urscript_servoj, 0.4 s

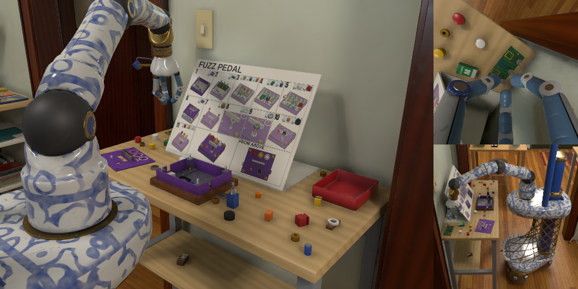R joints -33 53 -8 50 6 66 28, 637 330 132, 18 9 -98, 98 -1 18, 17, tips 0 -17 147, 14 8 146, -14 8 146. Torso joints 532. Base. Camera -272 -591 432, 74 58 -34, 62 -78 0
servoj([-0.5814, 0.9283, -0.1364, 0.8709, 0.1108, 1.1482, 0.4806])
rq_move(224)
set_thumb([0.000, -0.017, 0.147])
set_index([0.014, 0.008, 0.146])
set_middle([-0.014, 0.008, 0.146])
set_torso([0.532])
set_base([0.000, 0.000, 0.0000])

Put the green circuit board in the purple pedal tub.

servoj([-0.5550, 1.0580, -0.1521, 0.7124, 0.1356, 1.1429, 0.5799])
rq_move(223)
set_index([0.015, 0.009, 0.146])
set_middle([-0.015, 0.009, 0.146])
set_base([0.000, 0.000, 0.0001])
